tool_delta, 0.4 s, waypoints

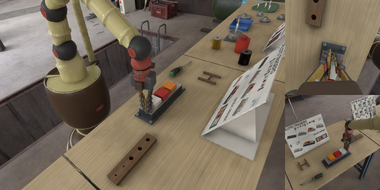R -31 564 580, 1 100 0, -91 1 41, 8. Base. Camera 628, -5 65 76, 100 8 0

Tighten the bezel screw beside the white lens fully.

R499503502500500547492 B500500500
